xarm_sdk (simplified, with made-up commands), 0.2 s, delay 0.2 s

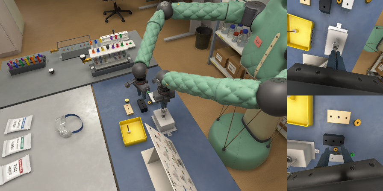R 855 -87 905, 1 0 -100, 40 -92 0, 36. L 768 85 965, 0 0 -100, -100 -7 0, 5. Camera 1017 800 1863, -13 -67 -73, -96 26 -6
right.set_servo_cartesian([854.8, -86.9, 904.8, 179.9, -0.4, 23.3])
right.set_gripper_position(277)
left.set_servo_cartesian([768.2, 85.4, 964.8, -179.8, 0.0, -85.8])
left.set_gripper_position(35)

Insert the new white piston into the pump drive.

right.set_servo_cartesian([808.7, -99.9, 871.8, 180.1, -0.2, 7.1])
left.set_servo_cartesian([768.1, 85.3, 964.4, -179.8, 0.0, -85.8])
left.set_gripper_position(0)
